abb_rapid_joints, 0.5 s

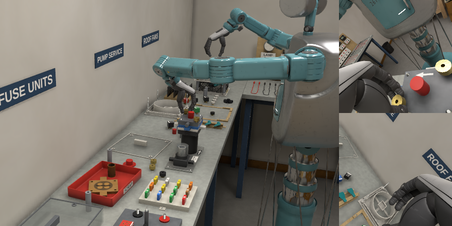R joints 81 73 -50 114 81 -81 24, 472 -338 346, 1 0 -100, 97 26 0, 36, tips 14 21 124, 24 72 125, 6 73 125. L joints 91 17 -93 48 125 -95 -107, 515 122 177, -1 0 -100, 74 67 -1, 16, tips 15 -32 124, 24 -61 125, 6 -65 125. Torso joints 331. Base. Camera 191 1694 699, 23 -92 -32, -97 -26 4
T_ROB_R: MoveAbsJ [80.9,73.5,-50.1,114.5,81.0,-80.8,23.7], vmax, fine, tool0;
T_ROB_R: g_MoveTo 36.1;
T_ROB_R: Set_thumb [14.5,21.5,124.1];
T_ROB_R: Set_index [23.8,72.5,125.1];
T_ROB_R: Set_middle [6.3,72.7,125.3];
T_ROB_L: MoveAbsJ [91.0,16.8,-92.7,48.0,124.9,-94.9,-106.6], vmax, fine, tool0;
T_ROB_L: g_MoveTo 15.7;
T_ROB_L: Set_thumb [14.7,-32.0,124.0];
T_ROB_L: Set_index [23.6,-60.9,124.7];
T_ROB_L: Set_middle [6.4,-64.5,125.3];
Set_torso [331.5];
Set_base [0.0,0.0,0.0];

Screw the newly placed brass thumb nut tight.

T_ROB_R: MoveAbsJ [80.9,73.5,-50.1,114.4,81.1,-80.8,23.6], vmax, fine, tool0;
T_ROB_R: g_MoveTo 36.0;
T_ROB_R: Set_thumb [14.6,21.2,124.1];
T_ROB_R: Set_middle [6.3,72.8,125.3];
T_ROB_L: MoveAbsJ [91.5,5.5,-95.2,31.8,120.3,-108.0,-129.5], vmax, fine, tool0;
T_ROB_L: g_MoveTo 20.6;
T_ROB_L: Set_thumb [15.2,-29.3,124.5];
T_ROB_L: Set_index [23.8,-63.8,125.0];
T_ROB_L: Set_middle [6.5,-67.7,125.5];
Set_base [0.0,-0.1,0.0];
